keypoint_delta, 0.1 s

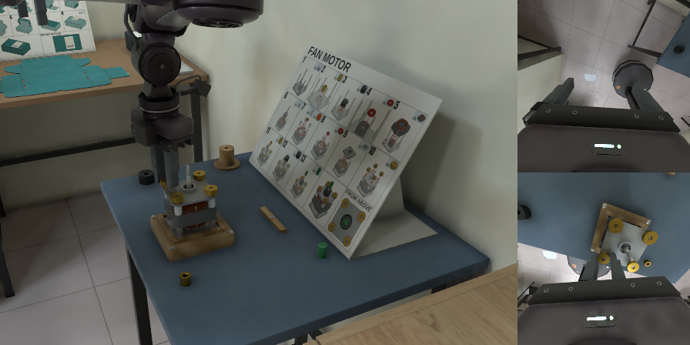R -161 433 825, 0 100 0, 75 0 -67, 22. L -515 236 1242, 0 100 0, 66 0 -76, 110. Base. Camera 546, 0 46 89, 100 0 0

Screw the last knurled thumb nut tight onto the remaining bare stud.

R500500501490499508511499489 L500500500500501500500501500 B500500500
